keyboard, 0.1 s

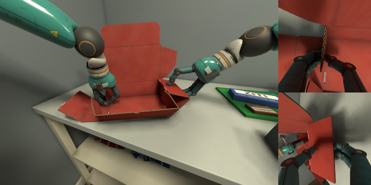R 141 156 332, -70 68 24, 70 71 3, 47, tips 0 -32 145, 12 31 147, -12 32 146. L -131 221 341, -3 95 33, 100 0 8, 0, tips 0 5 142, 12 -8 145, -12 -9 147. Base. Head 0 28. Camera 1066, 0 47 88, 100 0 0

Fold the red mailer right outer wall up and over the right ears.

R> a7 r1 l3 x14 thumb 0 2 0 index 0 -1 0 middle 0 -2 1
